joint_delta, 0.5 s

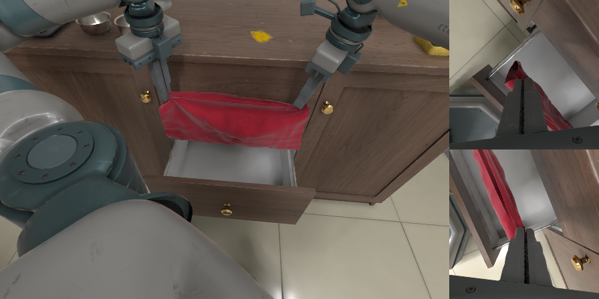R joints 100 -12 -88 72 -78 81 -18, 538 268 744, -3 22 -97, 98 20 1, 2. L joints 88 102 -68 136 100 -103 -45, 306 519 741, 4 7 -100, 98 17 6, 2. Torso joints 388. Camera 104 60 1107, 41 47 -78, 75 -66 0

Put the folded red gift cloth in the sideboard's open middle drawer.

R497500501501496501500498 L502502493501496504498502 T449
